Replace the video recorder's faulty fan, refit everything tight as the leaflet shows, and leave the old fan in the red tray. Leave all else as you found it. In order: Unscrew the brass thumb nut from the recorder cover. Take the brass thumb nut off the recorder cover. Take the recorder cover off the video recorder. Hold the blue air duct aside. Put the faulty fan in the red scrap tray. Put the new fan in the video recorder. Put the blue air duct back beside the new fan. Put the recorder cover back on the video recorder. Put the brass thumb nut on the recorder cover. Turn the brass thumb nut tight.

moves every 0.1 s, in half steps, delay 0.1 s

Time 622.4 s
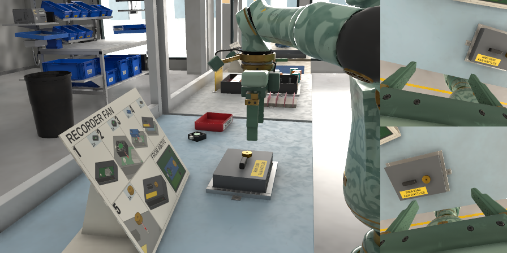C516 R550566518499600500528500596110e586508582 L534558437500600500528500596110e559508370

hold
B499498506
B496492521
R502498500 L502498500 B493486537
B492483545
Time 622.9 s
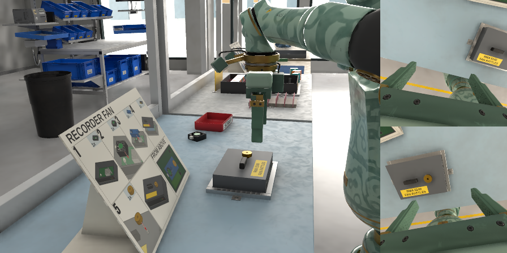C516 R549566516500600500524500597110e584508581 L537558434500600500524500597110e563508369

B493485541
B496491526
hold
hold
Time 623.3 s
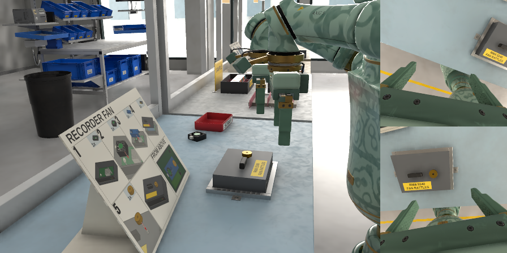C516 R550566511499600500515500599110e577508579 L545558428500600500514500599110e579508365

hold
hold
R506504515500514500500 L501504516500518500460
R509512532500530500500 L498512536500538500460
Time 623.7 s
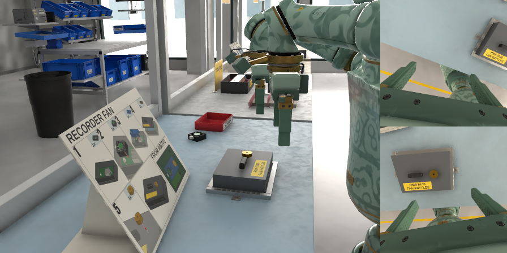C516 R550566511499600500516500599110e576508579 L545558429500600500515500599107e580508365

R516520553500550500500 L497520560500562500460
R521526570500566500500 L498526579500582500470
R525530583500578500500 L498532589500596500500
R527532587500582498500 L497532595502600500500
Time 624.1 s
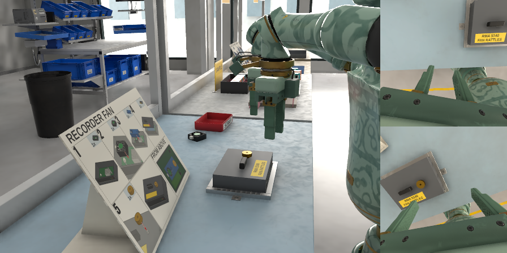C516 R553570522499600500547501588110e581511589 L544562440500600499554500584040e570508373

R526532589502584498500 L497532595502602500500
R527530587502584500500 L497532595502602500500
R527530587500584500500 L497532595502602500500
R527532587500584498500 L495532594504602501500
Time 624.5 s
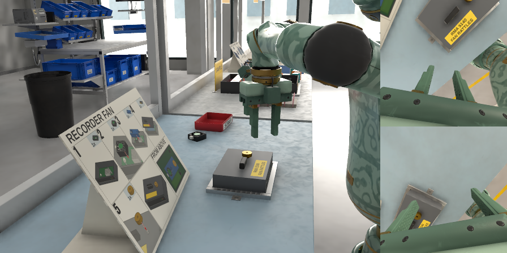C516 R559577543499600500593501536110e594519604 L543570463501600499599500514040e555513390

R526530581502578498500 L495532594504600503500
R523526571502570500500 L495532594502600502500
R516518553500554500500 L495532592502602502500
R510512538500536500500 L497532595502602500500
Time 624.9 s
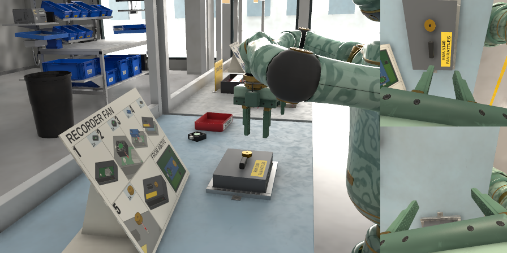C516 R563584560500600500598500481110e609527615 L542577483500600499582499443040e545524409

R505506517502516498500 L496532590502596502500
R503502505 L495530582504590503500e496566587
R502500500500500500500 L496522562504568503500e502554565
L497514542502546502500
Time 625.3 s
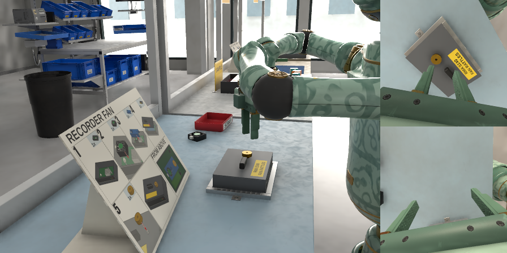C516 R564585564500600500595500470110e614529617 L541584502501600499527499404040e542537429

R500498498 L499506520502524502500
R500498498
hold
L500498500
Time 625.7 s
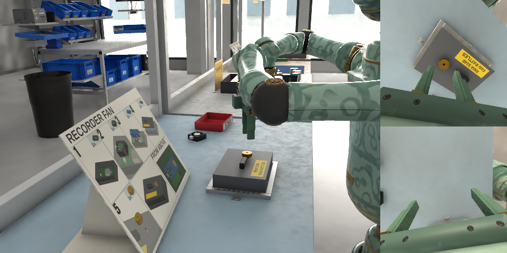C516 R564585563500600500595500470110e614529617 L541585505500600500512500401040e543542434

L500500502500502500500
L500502500500516500500
L500508498500536500500
L498514498500562502500
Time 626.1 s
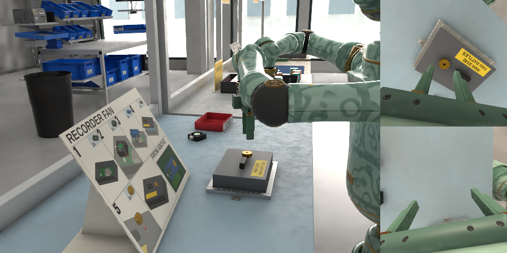C516 R564585564500600500595500470110e614529617 L541585506500600500507500400040e543542435

L498518500500582502500
L500522500502594502500e507558507
L500524498502598500500e511564508
L498524498500600502500e513560508
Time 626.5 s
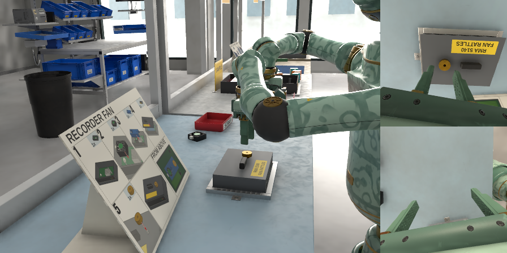C516 R564585564500600500595500470110e614529617 L540590505500600500445500417040e544551435

L496524497500600502500e511542506
L498528498500596502500e510534502
L500530498502588502500e508532499
L502530500502568500500e510532500
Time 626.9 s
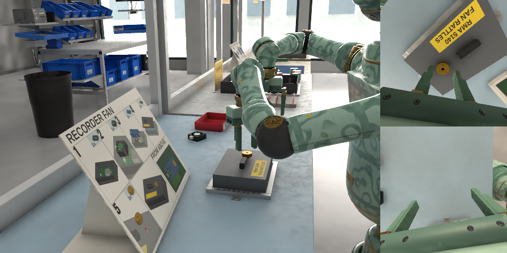C516 R564585564500600500595500470110e614529617 L539596505500600500403500475040e546562437

L500524500500544500500e508522499
L500512500500524500500e504510501
hold
hold
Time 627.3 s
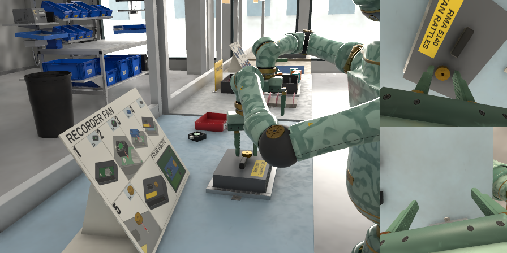C516 R564585564500600500595500470110e614529617 L540600505500600500400500504040e548566437

hold
L502500500
hold
L502500500
L504502501500500502460
hold
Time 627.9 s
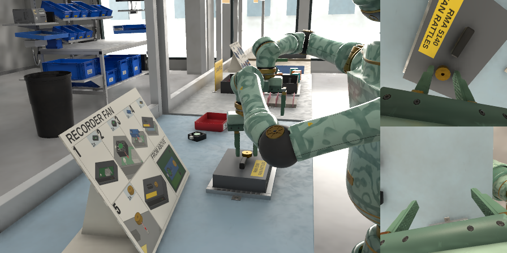C516 R564585563500600500595500470110e614529617 L540600505500600500400500504039e548567437

hold
hold
L502500500500492500500
L502500500500456498500
L502500498500416498500
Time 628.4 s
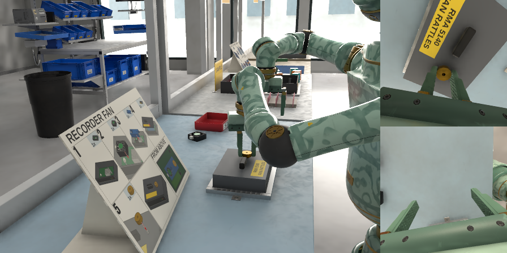C516 R564585563500600500595500470110e614529617 L540600505499600500400499501028e548566437

L502500498500394498500
L502500498501392496500e489468492
L504500499501392496500
L504500501501392496500
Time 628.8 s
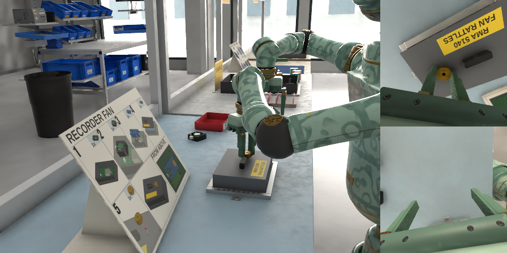C516 R564585563500600500595500470110e614529617 L540600505499600500423499436027e545560435

L504500501501394496500
L504500501501390496500e494470497
L506500501501392496500
L506500501501390496500
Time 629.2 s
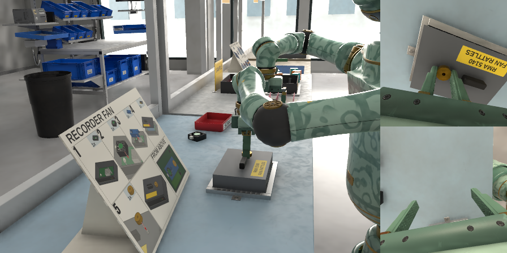C516 R564585563500600500595500470110e614529617 L539600505498600500492500400027e544552434

L504500501501390496500
L504500501501392496500
L504500503501392496500
L504502503500392498500
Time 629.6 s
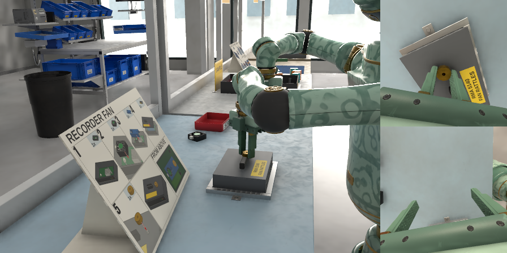C516 R564585563500600500595500470110e614529617 L540600505499600500566500425027e543544433

L504502503500392498500
L504502503500392498500e500472500
L504502503500394498500
L504502503500390498500
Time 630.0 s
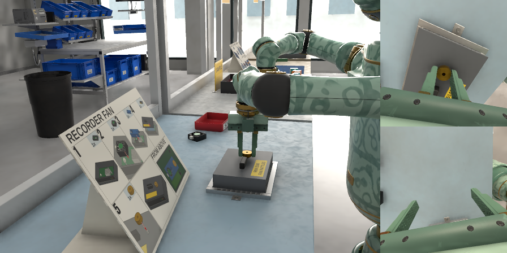C516 R564585563500600500595500470110e614529617 L540600505499600500600501496027e543537434

L502502502500390498500
L502502502500392498500
L502502502500392498500
L502502500500392498500
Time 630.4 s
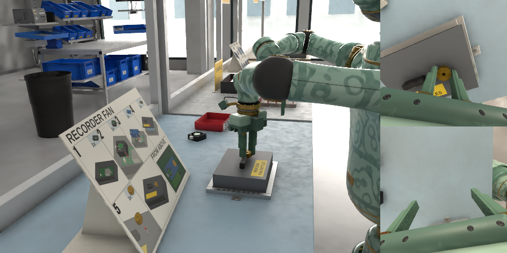C516 R565585563500600500595500470110e614529617 L540600505499600499572501569027e544529435

L502502500502392498500
L500502500500392498500
L500504500500392498500
L500504500500400498500
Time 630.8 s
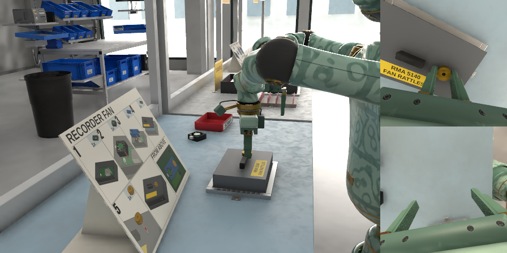C516 R564585564500600500595500470110e614529617 L540600505499600499500501600027e546521438

L500504498500436498500
L500504498500478500500
hold
hold
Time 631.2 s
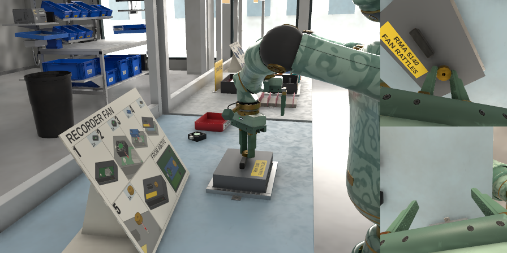C516 R564585564500600500595500470110e614529617 L540600505500600500453500588027e548516440

L500500500500500500500
hold
hold
hold
L500502498500504500513
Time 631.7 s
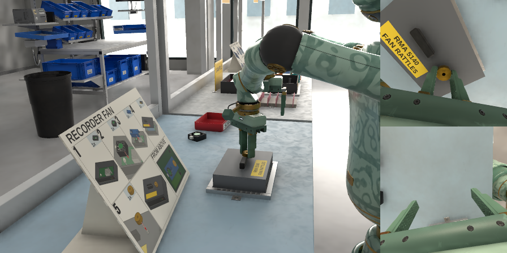C516 R564585563500600500595500470110e614529617 L540600505500600500452500588027e548516440

L501502496500512500500
L500502498500548500500
L500500500502588500500
L500500500502608500500
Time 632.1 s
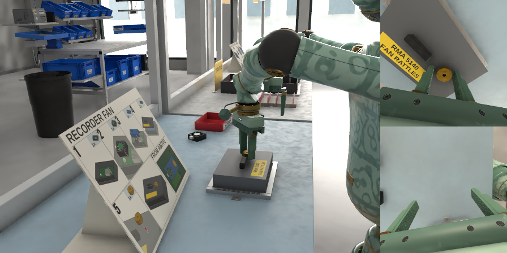C516 R564585563500600500595500470110e614529617 L540600505500600500476500597040e547518439

L500500500500610502500
L502498500500610502500
L502498500500610502500
L500500500500610500500
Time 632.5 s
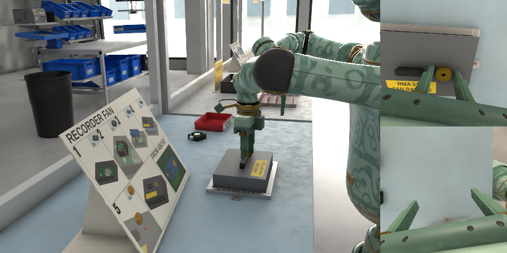C516 R564585564500600500595500470110e614529617 L540600505500600500554500584040e544526436

L500500500500610500500
L500500500502610502500
L502498500502612502500
L502498498500610502500
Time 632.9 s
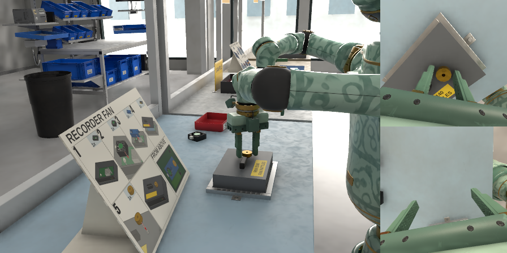C516 R564585564500600500595500470110e614529617 L540600505500600500599500517040e543535434

L500500498500608502500
L500500500500610502500
L500500500500610502500
L502498500500610502500
